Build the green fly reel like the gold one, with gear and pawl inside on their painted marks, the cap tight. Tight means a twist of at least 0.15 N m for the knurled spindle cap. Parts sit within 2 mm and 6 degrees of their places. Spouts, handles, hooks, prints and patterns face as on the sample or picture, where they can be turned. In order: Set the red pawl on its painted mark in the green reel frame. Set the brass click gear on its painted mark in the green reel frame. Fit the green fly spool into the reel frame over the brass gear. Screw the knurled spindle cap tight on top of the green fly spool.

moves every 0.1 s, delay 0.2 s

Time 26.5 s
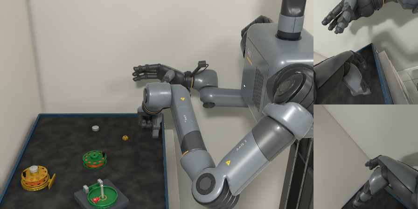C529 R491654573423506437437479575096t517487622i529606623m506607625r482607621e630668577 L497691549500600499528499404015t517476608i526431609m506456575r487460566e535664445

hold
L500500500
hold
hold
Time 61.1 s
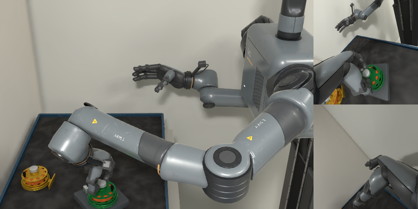C529 R491654573423506436437479575096t517487622i529606623m506607625r482607621e630668578 L463680466500600499480499402016t518478608i526434609m506455563r486457556e533626411

L501500498501449500500t499497499i500502500m500501511r500503510
L501500498501451501500t499494499i499505500
L502500499501454501500e523501489
L502499501501463501500i500505500e516516495
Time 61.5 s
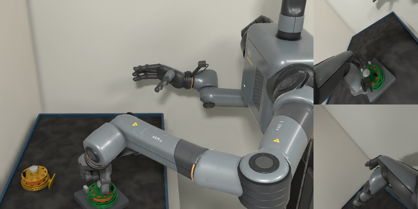C529 R491654573423506436437479575096t517487622i529606623m506607625r482607621e630668578 L463680465501600499554498416014t518475608i526433609m506457572r487459564e548622400

L500500501501481501500i500499500e509519499
L499500500500502501500t501501499i500503499
L499501500499525500500t502497498i500505497m500500497r500500497
L498501501499541500500t501498498
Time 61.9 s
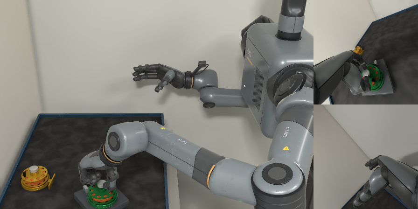C529 R491654573423506436437479575096t517487622i529606623m506607625r482607621e630668578 L464680465501600500583500444009t517472608i525436609m506456575r487460567e555625397

L499500502500548500500i500504498m500500497r500500497
L500499502501551500500t500497499i500504498m500500497r500500497
L500499502501554500500t500496499i500505498m500500497r500500497
L500499502500555500500t500495498i499506497m500500497r500500497
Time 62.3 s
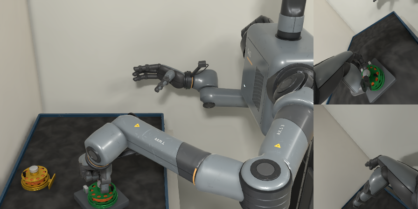C529 R491654574423506437437479575096t517487622i529606623m506607625r482607621e630668577 L463680466500600499538499408008t518472607i525437608m506456572r487460564e549625400

L501500502500555500500i499507497m500500497r500500497
L501500501500555500500t500495499i499506498e461496536
L501500500499555500500t501498499i500502499m500500501r500500501
L501500500499550500500t501501500i500499500e470489534
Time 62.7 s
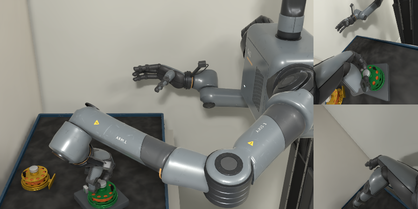C529 R491654573423506437437479575096t517487622i529606623m506607625r482607621e630668577 L464680466499600500460500408007t517471607i525437608m506456568r487460560e534629412

L500500500499515499500t501502500i500499500e488487511
L499499499500473499500t500503500i500498500
L500500497500450500500t499503500i500497500
L500499496500445500500t500502500
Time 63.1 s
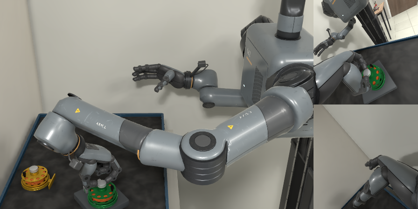C529 R491654574423506437437480575096t517487622i529606623m506607625r482607621e630668577 L463680467500600499427500431009t518472607i526436609m506456569r487460561e523625423

L499499498501445500500
L499499500501445500500i500499500m500500503r500500503
L500499500501448500500
L501500499500451501500t500500501m500500505r500500505
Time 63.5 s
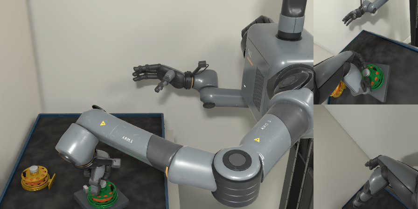C529 R491654573423506436437479575096t517487622i529606623m506607625r482607621e630668578 L463680465501600499509499400013t518475607i526433609m506456570r487460562e541624405

L501501498500453501500t500496501i500504501
L502500499501455501500
L502499501501460501500t500496500i500505500e517513494
L501499502501476501500t500497500i500500499
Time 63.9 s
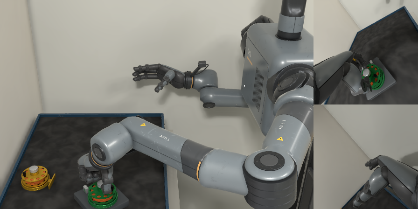C529 R491654573423506436437479575096t517487622i529606623m506607625r482607621e630668578 L464680465501600499571499429010t518472608i526435610m506456574r487460567e553619398

L500500501501496501500t500501499i500502498e504512500
L499500501500520500500t501497498i500505497m500500498r500500498
L498501501499537500500t501493497i499509497m500500497r500500497
L498500501499545500500i499509497
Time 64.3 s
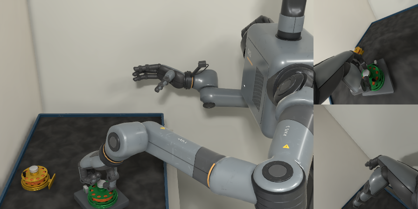C529 R491654573423506437437479575096t517487622i529606623m506607625r482607621e630668578 L464680465500600500580500441009t517472608i526436608m506456575r487460567e555624397

L499500501500549500500t500492497m500500497r500500497
L499500501501551500500i499509496m500500497r500500497
L499500501500553500500t501491497m500500497
L500500501500554500500m500500497r500500497
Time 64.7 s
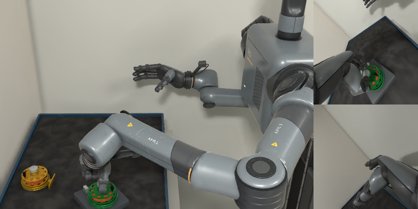C529 R491654574423506437437479575096t517487622i529606623m506607625r482607621e630668578 L464680466500600499526499403007t517471607i525438608m506456571r487460563e547625401

L500500501499555500500e460499536
L500501501499555500500t501496498i500505498m500500499r500500499
L500501500499554500500t500501500i500501500m500500502r500500502e466492538
L500500500499530499500i500499500m500500502r500500502e480485521
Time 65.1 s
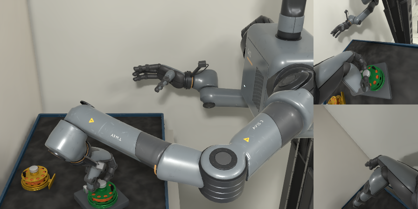C529 R491654573423506437437479575096t517487622i529606623m506607625r482607621e630668577 L464680466499600500449500414007t516471607i525438609m506456568r487460560e532628414

L499500499499488499500t500502500i500498500
L499501498499457500500t500503501i500497500
L500500496500446500500t500503500i500497500
L500499497500444500500
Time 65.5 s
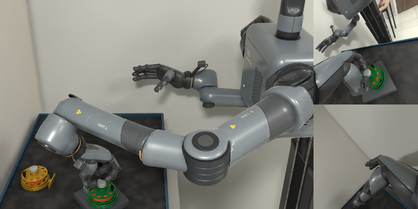C529 R491654574423506437437480575096t517487622i529606623m506607625r482607621e630668577 L463680467500600500435500424009t516472607i526436609m506456570r487460562e525624421

L499499499500445500500i500498500m500500501r500500501
L499500500501447500500
L500500499501449500500m500500503r500500503
L501501498501451500500t501496500i500504500m500500505r500500504
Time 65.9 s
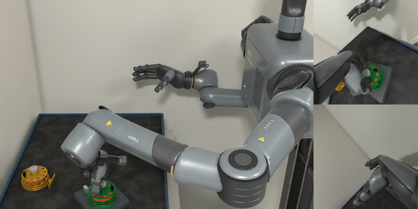C529 R491654573423506436437479575096t517487622i529606623m506607625r482607621e630668578 L463680466500600499519499402013t516475607i526433609m506456570r487460562e543622403

L502500498501454500500t501495500i500505500r500500504
L503500500501457501500e518504492
L501500501501469501500i500500499e513516496
Lt501501500i500502499
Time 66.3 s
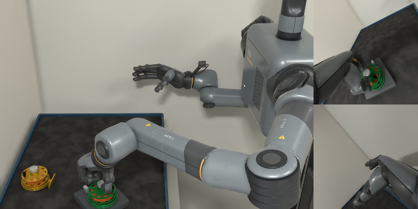C529 R491654573423506436437479575096t517487622i529606623m506607625r482607621e630668578 L464680465501600499572499430009t517472607i526436609m506456575r487460566e552618398

L500500500500509500500t501498498i500505497m500500498r500500498e500506501
L499501501499530500500t501494497i499508497m500500497r500500497
L499501501499542500500t501497498i500505498
L499500501500547500500t501496499m500500497r500500497
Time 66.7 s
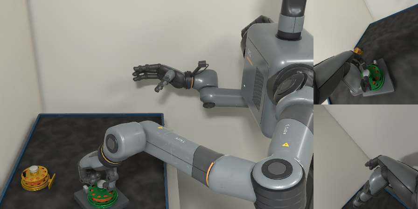C529 R491654573423506437437479575096t517487622i529606623m506607625r482607621e630668578 L464680465501600500576499435008t517471607i525437608m506456574r487460566e555623397

L499500502500550500500t501495499i500506498m500500497r500500497
L500500502500552500500t501494498m500500497
L500500502500554500500t501493498i500507497m500500497r500500497
L500500501500555500500m500500497r500500497
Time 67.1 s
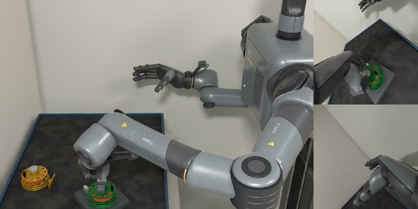C529 R491654573423506437437479575096t517487622i529606623m506607625r482607621e630668577 L463680466500600499517499401007t517471607i525437608m506456570r487460562e545625402

L501500501500555500500t501494498i500507497m500500498r500500498e461494536
L501500500499554500500t500498499i500503499m500500501r500500501
L501500500499550500500t500501500i500499500m500500502r500500502
L501500499499532500500t500502500
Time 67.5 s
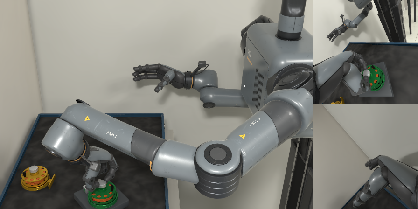C529 R491654573423506437437479575096t517487622i529606623m506607625r482607621e630668577 L464680466499600501440500420007t517471607i525437609m506456567r487460559e530627416

Lt500503501i500498500
L500500498499502500500t500503500i500497500
hold
L500500500499496499500
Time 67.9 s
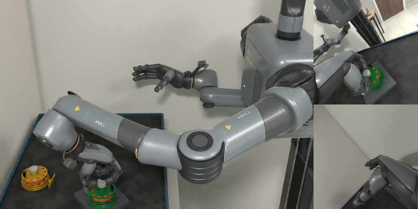C529 R491654574423506437437479575096t517487622i529606623m506607625r482607621e630668577 L464680466499600501415500448010t517473607i526436609m506456569r487460561e522626425

L499501501499478499500i500498500m500500502r500500502
L499501500500458500500m500500504r500500504e521500471
L499500498501447501500m500500504r500500504
L500499497501445500500t500501501m500500503r500500503
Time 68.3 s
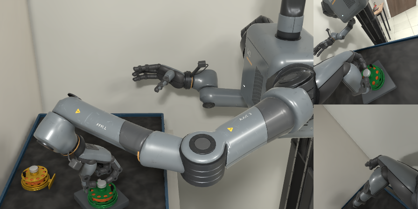C529 R491654574423506437437480575096t517487622i529606623m506607625r482607621e630668578 L463680467500600499435499424013t517475607i526432609m506456571r487460563e526626420

L500499497501445500500m500500502r500500502
L499499499501445500500e539489467
L500499500501448500500
L501500499500451501500t500499500i500501500
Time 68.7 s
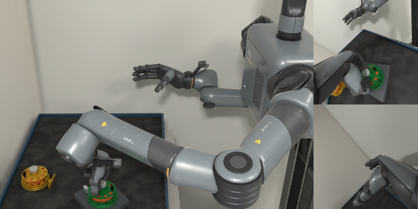C529 R491654573423506436437479575096t517487622i529606623m506607625r482607621e630668578 L463680465500600499500499400014t517475608i526432609m506456574r487460566e538626408

L501500498500453501500t500495500i499505500
L502500499501455501500e522499489
L502499501502462501500i499505500e516516495
L501499501501478501500i500499500
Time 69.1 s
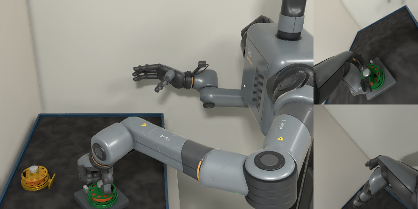C529 R491654573423506436437479575096t517487622i529606623m506607625r482607621e630668578 L463680465501600499566498425011t517473608i526434609m506456574r487460566e551620398

L500500501500499501500t501500499i500502499e502510501
L499501500499522500500t501497497i499505497m500500498r500500498e496502502
L499501501499538500500t501493497i499509496m500500497r500500497
L498500502500546500500
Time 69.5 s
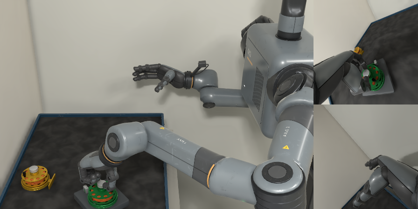C529 R491654573423506436437479575096t517487622i529606623m506607625r482607621e630668578 L464680465500600500580499439009t517472608i526436609m506456574r487460566e555625397

L499499502501549500500t501493498i499509496m500500497r500500497
L500499502501551500500m500500497r500500497
L500499502500553500500i499509496m500500497
L501500501500555500500m500500497r500500497
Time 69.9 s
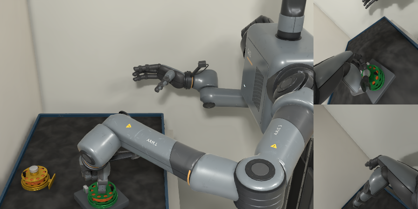C529 R491654573423506437437479575096t517487622i529606623m506607625r482607621e630668577 L463680466500600500524500403007t517471607i525437608m506456571r487460563e547626401

L501500501500555500500m500500497e460495535
L501500500499554500500t501497499i500504498m500500499r500500499
L501500500499554500500t501500500i500499500m500500502r500500502e467492538
L501500499499526500500t500501500r500500502e484489517
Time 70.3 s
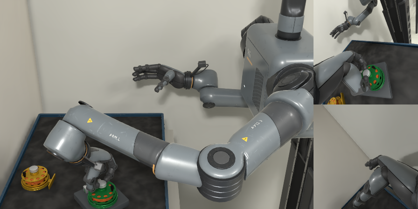C529 R491654574423506437437479575096t517487622i529606623m506607625r482607621e630668577 L464680466500600500447500415007t517470607i525437609m506456567r487460559e531628414

L499500499499483500500t500502500i500498500
L499500498500455500500t499503500i500498500
L500500497501446500500t500503500i500498500
L500499497501444500500
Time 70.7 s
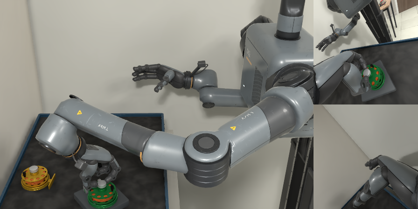C529 R491654574423506437437480575096t517487622i529606623m506607625r482607621e630668577 L463680467500600499436499423009t517472607i526435609m506456569r487460561e525625420

L499499499501444500500
L499499500501446500500e537486471
L500500499500449500500
L501500499501452501500t500496501i499505500m500500506r500500505
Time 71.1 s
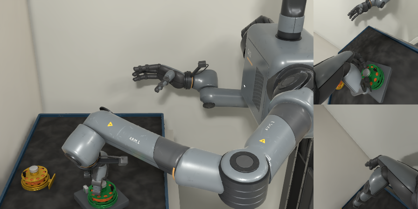C529 R491654573423506436437479575096t517487622i529606623m506607625r482607621e630668578 L463680465500600499512499401013t517474607i526433609m506456569r487460561e540624405

L502500500501455501500
L502499501501458501500i499505500e519509492
L501499501501471501500t500497500i500499499m500500501e512519497
Lt501500499i500503498
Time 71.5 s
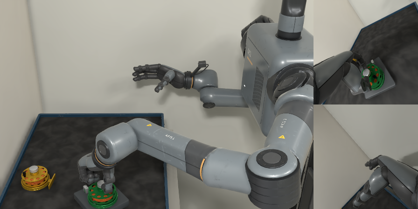C529 R491654573423506436437479575096t517487622i529606623m506607625r482607621e630668577 L464680465501600499572498431009t517472608i526436610m506456575r487460566e552618398

L499500500500511501500t501496498i499506497m500500497r500500498e499504501
L499500501500531500500t501493496i499510496r500500497
L498500501500543500500t501493497m500500497
L499500501500548500500t501492497i499509496m500500497r500500497
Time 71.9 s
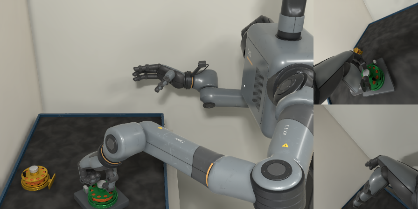C529 R491654573423506437437479575096t517487622i529606623m506607625r482607621e630668577 L464680465500600499575499434008t517471607i525437609m506456574r487460565e555623397

L499499501500550500500m500500497r500500497
L500500501500552500500m500500497
L500500501501554500500i499509496m500500497r500500497
L501500501500555500500
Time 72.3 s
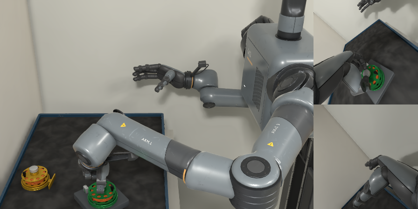C529 R491654574423506437437479575096t517487622i529606623m506607625r482607621e630668578 L463680466500600499515499401007t517471607i525437609m506456570r487460562e545625402

L501500501499555500500t501495498i499507497e461495537
L501500500499555500500t501498499i500502499m500500501r500500501
L501500499499544500500t500501500i500499500e472486530
L500500499499505499500t500502500i500498500
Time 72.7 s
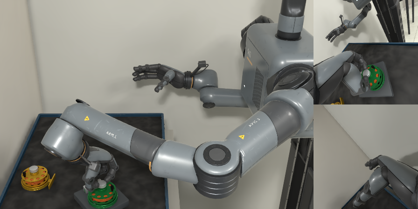C529 R491654574423506437437479575096t517487622i529606623m506607625r482607621e630668577 L464680466499600500431500427007t516471607i525437609m506456568r487460559e526627420

L499500499500466499500t500503501i500498500r500500501
L499500497500449500500t500503500i500498500
L499499496500445500500i500498500
L500499498501445500500i500498500e540493463
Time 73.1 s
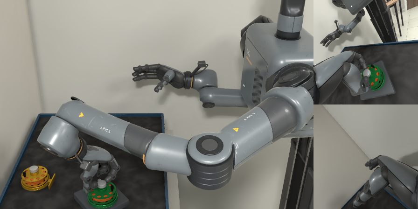C529 R491654574423506437437479575096t517487622i529606623m506607625r482607621e630668577 L463680466500600499445500417010t516473607i526435609m506456569r487460561e526625419

L500499500501445501500
L500499500501448501500
L501500499501451500500t501499501i500502500m500500506r500500506
L501500498501454500500t501496501i500505500
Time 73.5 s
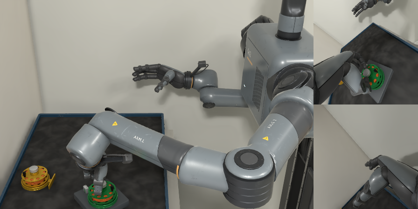C529 R491654573423506436437479575096t517487622i529606623m506607625r482607621e630668578 L463680465500600499522499402013t516474607i526432609m506456569r487460561e542622404

L501500500501456501500
L502500501501463501500t500496500i500501500e514512495
L501500501501480501500t500499500e509518498
L500500500500499501500t501500498i500503498r500500499
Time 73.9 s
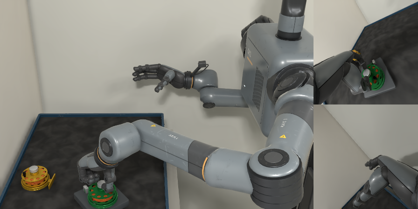C529 R491654573423506436437479575096t517487622i529606623m506607625r482607621e630668577 L464680465501600499577499436008t517471608i525436610m506456574r487460567e553618397

L499500500499522500500t501496498i499507497m500500497r500500497
L498501501499538499500t501497498e487500506
L499500502500546500500t500498499i499505498m500500497r500500497
L500500502501549500500m500500497r500500497
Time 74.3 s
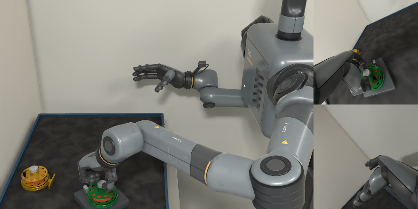C529 R491654573423506437437479575096t517487622i529606623m506607625r482607621e630668578 L463680465500600499570499429007t517471607i525437609m506456573r487460565e554621397

L500500502501551500500t501496499i500505498m500500497r500500497
L500500502500553500500t501495499i500506498m500500497r500500497
L501500501500554500500i499507498m500500497
L501500501500555500500t501494498m500500497r500499498e459498536
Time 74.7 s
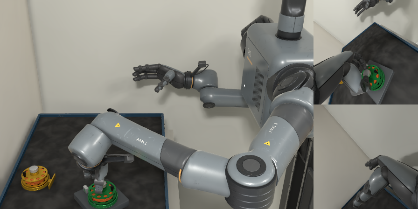C529 R491654573423506437437479575096t517487622i529606623m506607625r482607621e630668577 L463680466500600500505500400007t517471607i525437609m506456569r487460562e543625404

L502500500499555500500t501497499i500504499m500500499r500499500
L502501499499554500500t501500500i500500499m500500502r500500501
L501501499499540499500t500501500i500499500
L500500499499519500500t500503500i500498499e490495513
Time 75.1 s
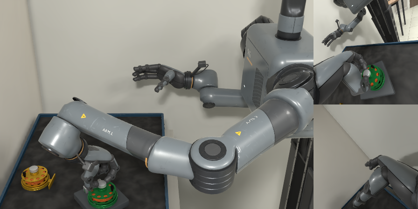C529 R491654574423506437437479575096t517487622i529606623m506607625r482607621e630668577 L464680466499600501431500427007t517471607i525437609m506456567r487459560e527626418

Lt500504501i500498500
Lt500503500i500497500
hold
Lr500500501
